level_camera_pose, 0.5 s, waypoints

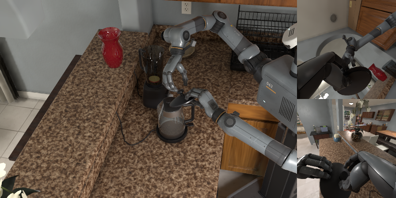R 62 1026 1152, 34 84 -43, -83 4 -56, 39, tips 17 19 124, 26 75 125, 6 75 125, -15 75 121. L 114 1052 1099, -68 43 60, 23 90 -38, 14, tips 17 -31 123, 25 -62 124, 6 -62 125, -14 -58 121. Camera 1540, -5 69 72, 100 7 0
R516757538534584457417504444039t500500500i500500500m500500500r500500500 L528763525432543560523590462014t500500500i500500500m500500500r500500500

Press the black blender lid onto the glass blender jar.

R518763535534583455417504444039m500499500 L529763525432542559523590462000t502484495i499510497m500505498r500503499
